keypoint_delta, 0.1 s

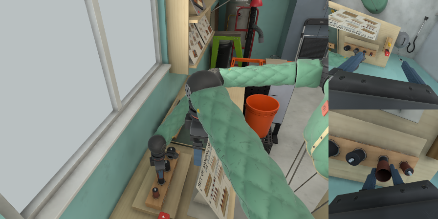R -79 905 681, 0 100 0, 16 0 -99, 37. L 80 475 447, 0 100 0, -26 0 -97, 110. Base. Camera 1058, -4 59 81, 100 6 0

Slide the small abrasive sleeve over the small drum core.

R499502500497500493505500506 L500500500 B500500500
